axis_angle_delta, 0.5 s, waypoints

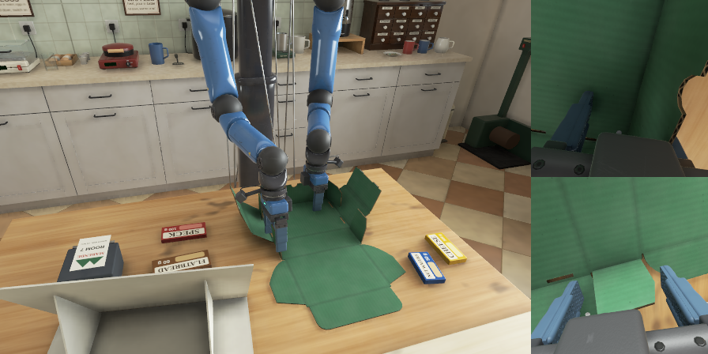R 601 -118 48, 21 0 -98, 98 2 21, 94. L 422 69 14, 1 0 -100, -100 -2 -1, 62. Base. Camera 1283 -341 683, -82 23 -52, 26 97 2

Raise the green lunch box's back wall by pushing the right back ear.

right position: -2.0 0.0 1.5; rotation: -0.04 1.00 0.05 1.7
left position: 0.0 0.1 -1.9; rotation: 0.03 0.99 0.10 2.8; gripper: 6.4
base: 0.0 0.0 0.0
